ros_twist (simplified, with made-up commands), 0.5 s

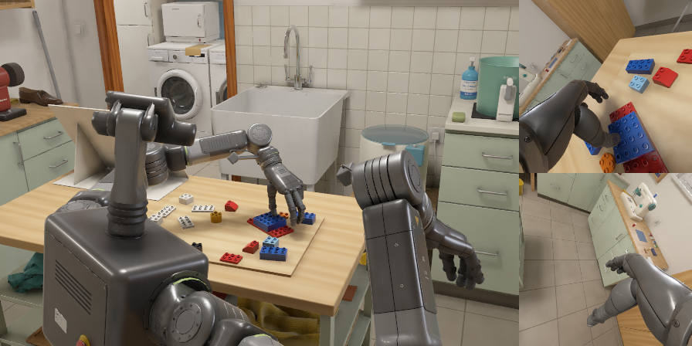R 328 -407 232, 0 1 -100, 98 -20 0, 96, tips 15 -12 123, 21 106 124, 4 106 125, -13 107 122, -28 104 102. L 591 183 51, 1 -10 -100, 4 99 -10, 72, tips 15 -3 124, 24 -90 125, 6 -90 125, -10 -40 66, -21 -39 60. Base. Camera -296 -776 687, 60 71 -36, 76 -65 -3

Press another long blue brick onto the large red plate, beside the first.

right_twist: {linear: {x: -0.003, y: -0.001, z: 0.001}, angular: {x: 0.00, y: 0.00, z: 0.00}}
right_gripper: {position: 0.096}
right_thumb: {thumb_x: 0.000, thumb_y: 0.000, thumb_z: 0.000}
right_index: {index_x: 0.000, index_y: 0.000, index_z: 0.000}
right_middle: {middle_x: 0.000, middle_y: 0.000, middle_z: 0.000}
right_ring: {ring_x: 0.000, ring_y: 0.000, ring_z: 0.000}
right_little: {little_x: 0.000, little_y: 0.000, little_z: 0.000}
left_twist: {linear: {x: -0.003, y: 0.001, z: -0.009}, angular: {x: 0.00, y: 0.00, z: 0.01}}
left_gripper: {position: 0.070}
left_thumb: {thumb_x: 0.000, thumb_y: -0.003, thumb_z: 0.001}
left_index: {index_x: 0.000, index_y: 0.000, index_z: 0.000}
left_middle: {middle_x: 0.000, middle_y: 0.000, middle_z: 0.000}
left_ring: {ring_x: 0.000, ring_y: 0.000, ring_z: 0.000}
left_little: {little_x: 0.000, little_y: 0.000, little_z: 0.000}
cmd_vel: {linear: {x: 0.000, y: 0.000}, angular: {z: 0.000}}
